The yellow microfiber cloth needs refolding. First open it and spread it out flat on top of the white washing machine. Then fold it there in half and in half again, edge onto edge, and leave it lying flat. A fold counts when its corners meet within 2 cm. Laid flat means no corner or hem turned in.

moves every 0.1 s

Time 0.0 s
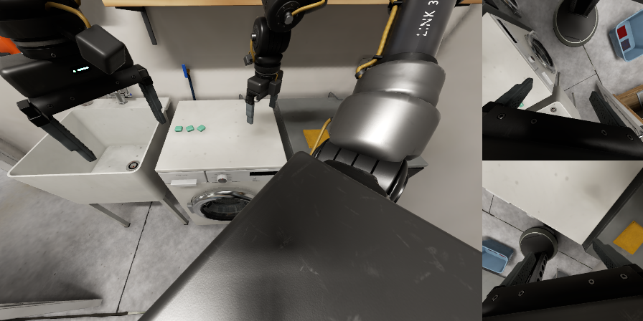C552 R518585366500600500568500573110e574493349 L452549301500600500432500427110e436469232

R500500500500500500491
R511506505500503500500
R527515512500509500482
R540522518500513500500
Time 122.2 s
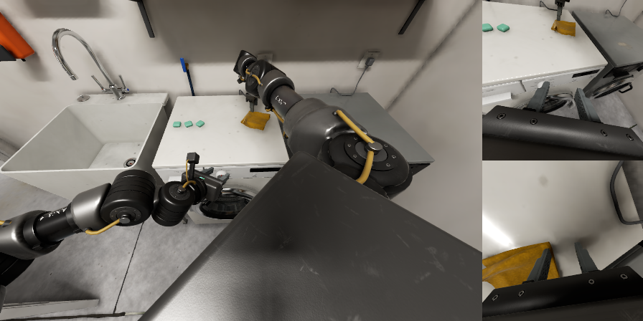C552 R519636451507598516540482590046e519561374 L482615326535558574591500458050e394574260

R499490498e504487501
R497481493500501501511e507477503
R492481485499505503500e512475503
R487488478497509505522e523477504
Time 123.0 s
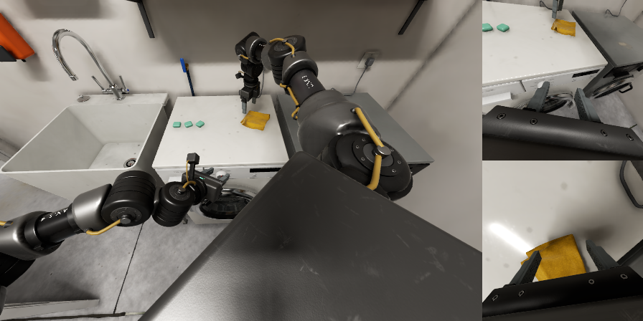C552 R510628438498600510557493582087e535547377 L482615326535558574591500458050e394575259

R487518483496502503500
R496524492498499501500
R501520499
R501513500
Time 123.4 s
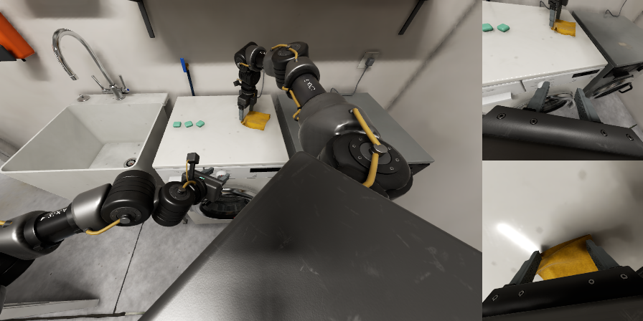C552 R508636434496600506558497582087e537552377 L482615326535558574591500458050e394575259

R500508500
R500507499
R500505499
hold
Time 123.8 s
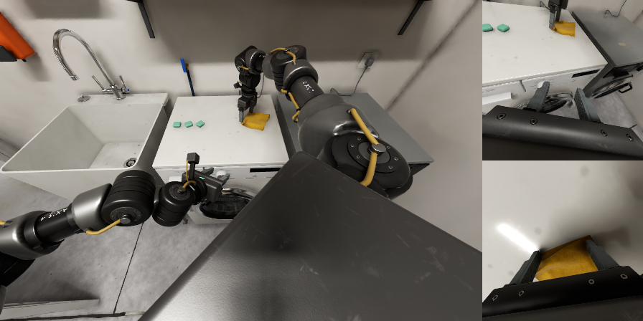C552 R508638434495600506558498582087e537553377 L482615326535558574591500458050e394575260

hold
R501504502500499499504
R501504503501498499509
R502504504501498499500
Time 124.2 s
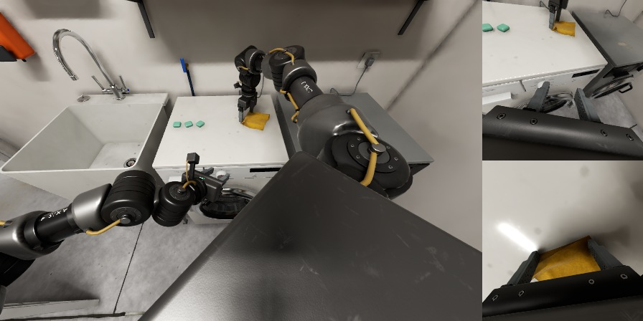C552 R508638435495600506557498582096e536553377 L482615326535558574591500458050e394575260

R502504504501499499506
R502504504501499499500
R502504504
R502504504501499499497
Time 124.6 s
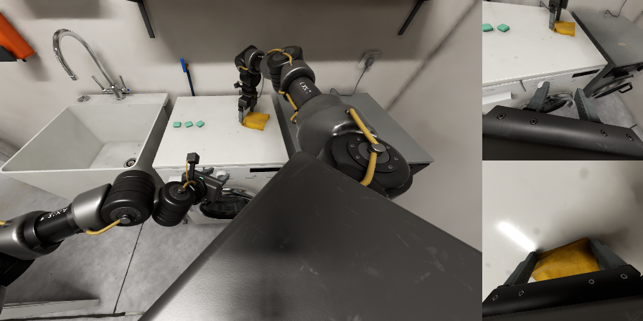C552 R508638436494600505555499583102e534554377 L482615326535558574591500458050e394575260

hold
R501504502
hold
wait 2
R501504502501500499503
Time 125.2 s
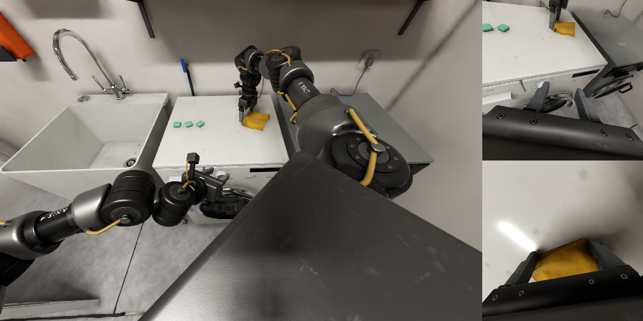C552 R508638436494600505555499584099e533554377 L482615326535558574591500458050e394575260

hold
hold
R501500501507500495500
R501497499512501491490
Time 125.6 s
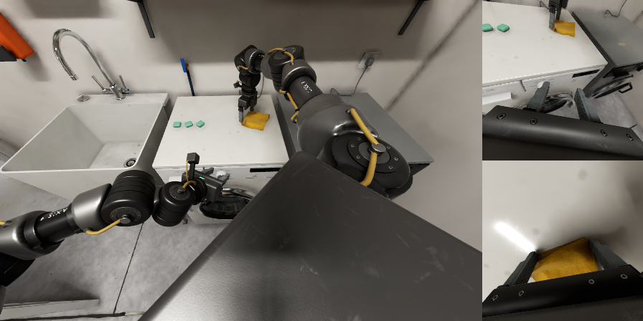C552 R508638436498600509555493583102e535553377 L482615326535558574591500458050e394575260

R500497497511503492490
R498500495507504495472
R497502494505505497500
R498502493503505498492
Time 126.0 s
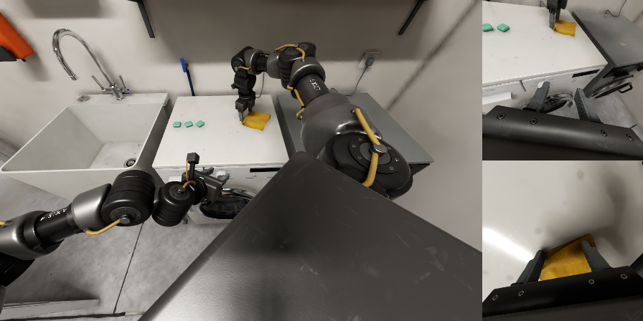C552 R507637433505598518559483579069e542551377 L482615326535558574591500458050e394575260

R499505495498504501500
R500507498493502505500
R500508499491500506500
R500508500493500506500
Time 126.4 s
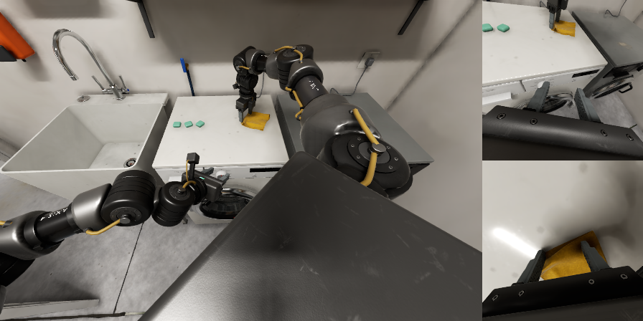C552 R507638432498600509562494578069e540553377 L482615326535558574591500458050e394575260

R500506500496500503500
R500505500499500501505
R501504501500499499500
R501504503500498499509
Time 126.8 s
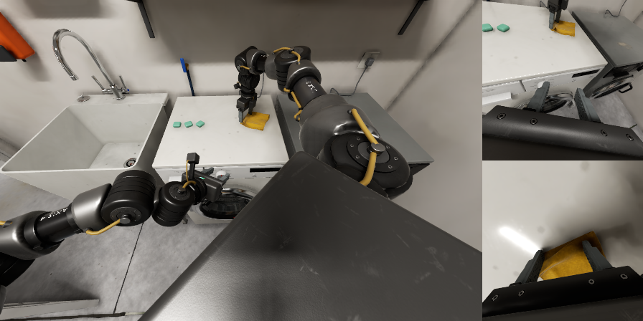C552 R507638432496600506562498579080e539553377 L482615326535558574591500458050e394575260

R502504504500498499500
R502504504501498500505
R503504505501498499500
R502504504501498499505
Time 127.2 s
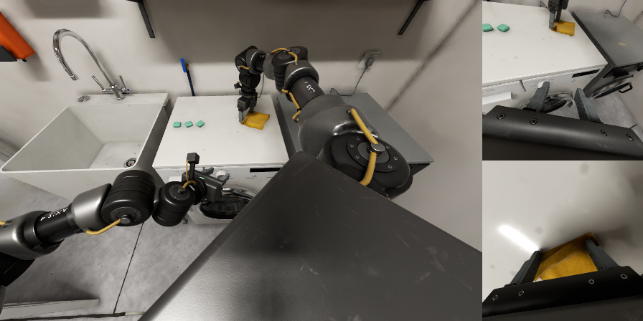C552 R507638434495600506560498580090e537554377 L482615326535558574591500458050e394575260

R502504504501498499500
R502504504501498499500
R502504504
hold
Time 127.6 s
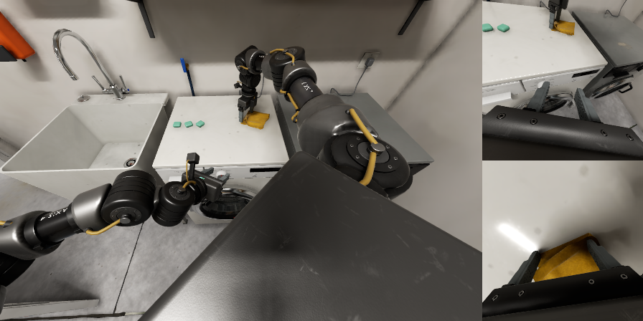C552 R508638435495600505558499581091e536554377 L482615326535558574591500458050e394575260

hold
hold
R501503502503500498500
R501502502504499497505
R502502503
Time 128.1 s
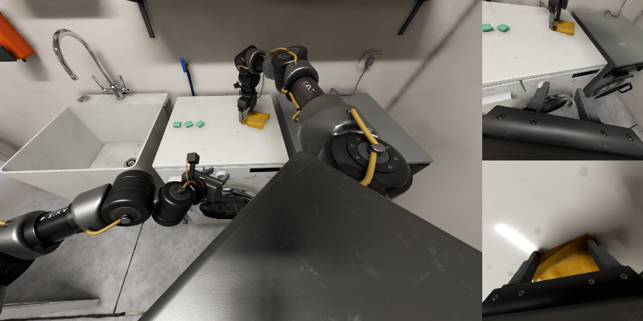C552 R508638435497600508557496582091e537553377 L482615326535558574591500458050e394575260

R502503504502498498510
R502503504501498499500
R502503504501498499500
R502504504500499500500
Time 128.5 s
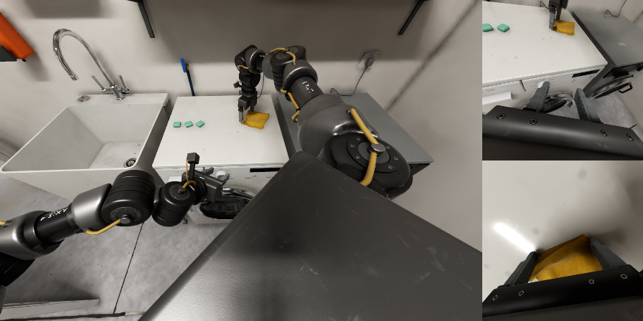C552 R508638436496600508556496583101e536553377 L482615326535558574591500458050e394575260

hold
R501505502499500500500
R500503501499500500500
R499494502500501500500
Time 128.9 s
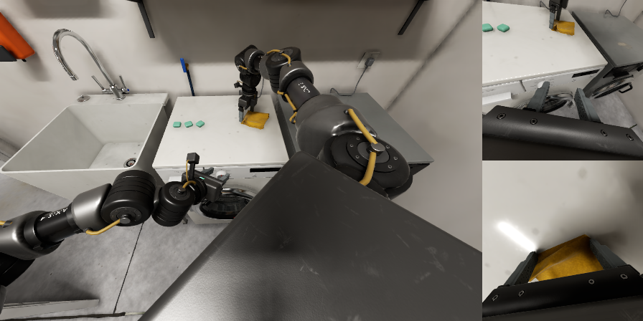C552 R508638436495600505556499583101e533554377 L482615326535558574591500458050e394575260

R498482502501501500490
R496470498502499499490
R496466492503497498475e519473500
R503476486503494500500
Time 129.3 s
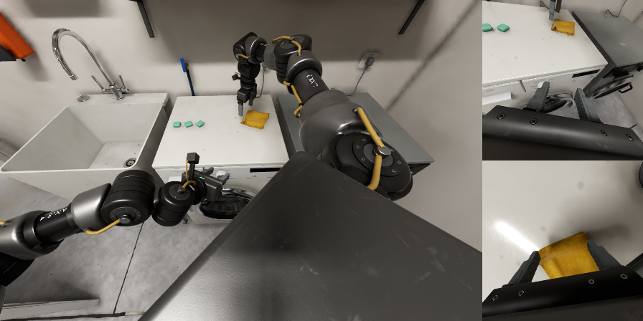C552 R507627434496600508554495584088e537547377 L482615326535558574591500458050e394574260

R513491481502493503466
R519500481502492504500
R519502482502492504500
R511500488501495503500
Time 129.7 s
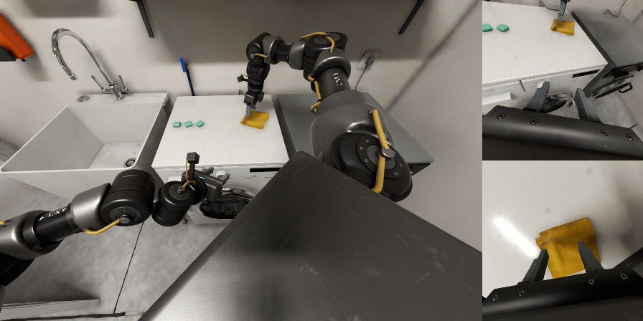C552 R513626426490599511545495589057e557545375 L482615326535558574591500458050e394574259

R503499494
hold
hold
R501500500500500500500
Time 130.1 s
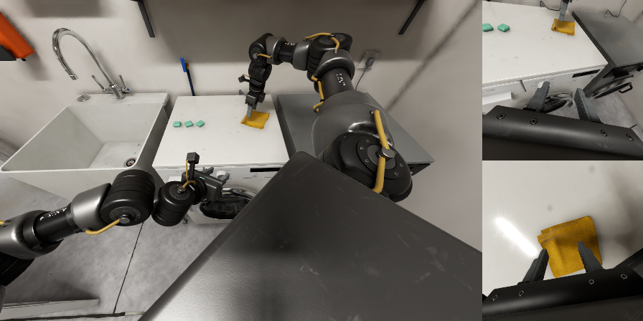C552 R514626426490599510544495590057e561545374 L482615326535558574591500458050e395574260

R501500500
R496506499499498499489
R488516499496494497500
R484523500494495495487
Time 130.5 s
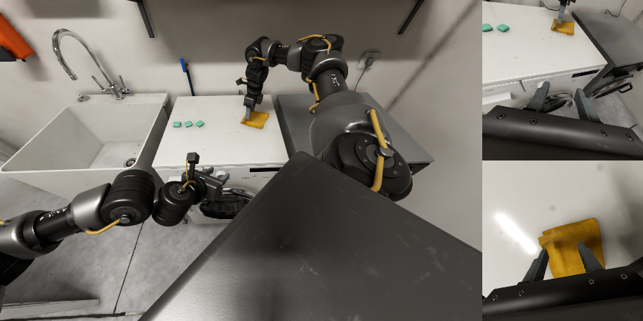C552 R511630426492599506540497592050e556546376 L482615326535558574591500458050e394574260

R486523503494501494500
R490518504496504495500
R495511502498504497500
R498507501
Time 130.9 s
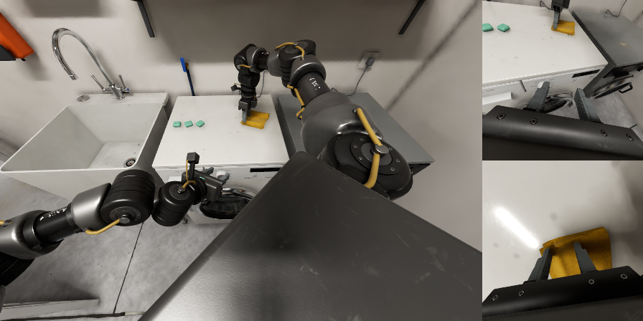C552 R508637427498600501543500590044e542550377 L482615326535558574591500458050e395574260

R498506501500501499500
R498500502501501501500
R499487501502501503500
R504482498505500505493
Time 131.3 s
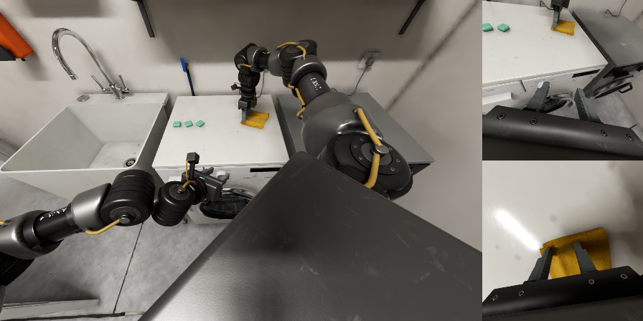C552 R507635427495600503544499590044e543550377 L482615326535558574591500458050e395574259

R510486494510500505500
R514492491514501504486
R514495490515501504500
R513496489515501504493
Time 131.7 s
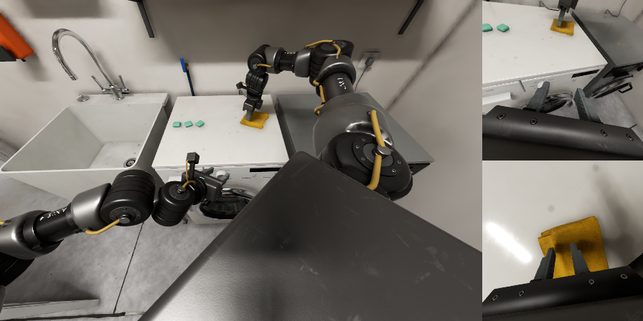C552 R512632424490597522546485588023e563549374 L482615326535558574591500458050e394574260

R513496489515501504500
R514496489515501504492
R514495489515501504500
R511496491512501503500
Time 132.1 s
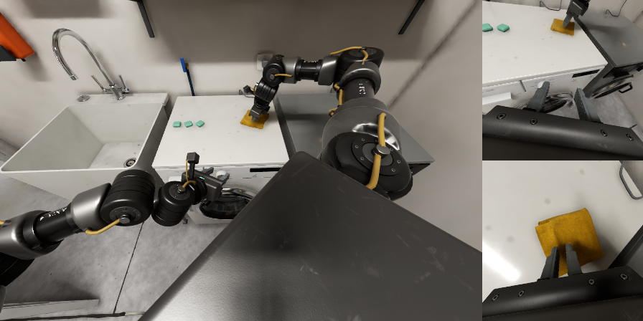C552 R518630419486589543548469582015e580551368 L482615326535558574591500458050e394574260

hold
hold
R499500500
hold
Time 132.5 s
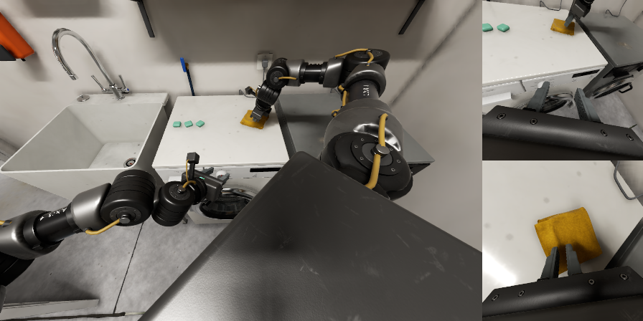C552 R519629419485588545549467581015e584551366 L482615326535558574591500458050e395574259

hold
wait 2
R500499500
hold
hold
